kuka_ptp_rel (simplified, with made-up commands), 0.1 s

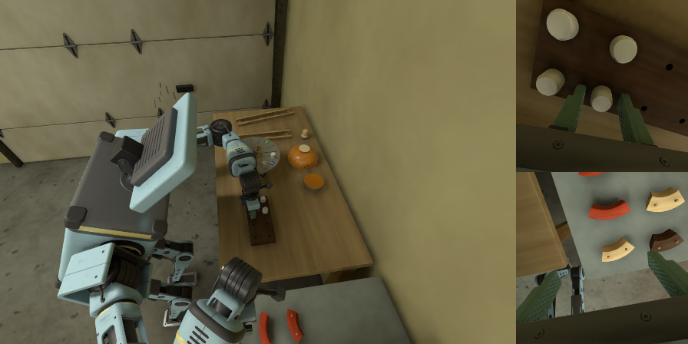R joints 141 70 -81 115 -73 110 -132, 420 -362 1025, 1 0 -100, 0 -100 0, 110. L joints 119 23 -90 101 87 -89 -95, 488 58 835, 1 0 -100, 13 -99 0, 41. Torso joints 334. Base. Camera 429 -549 1769, 10 66 -74, 99 -15 0

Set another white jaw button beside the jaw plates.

; hold
